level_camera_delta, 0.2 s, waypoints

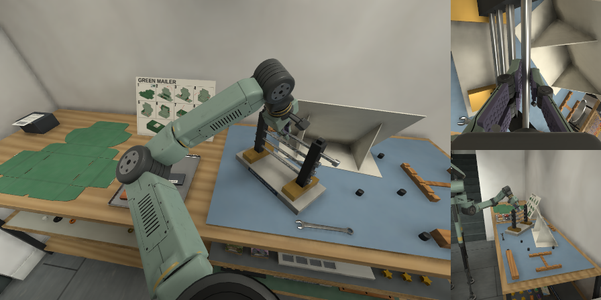R 201 332 475, 40 82 41, 68 -57 47, 10. Base. Camera 560, 0 66 75, 100 0 0

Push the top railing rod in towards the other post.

R494500508500501500490 B500500500
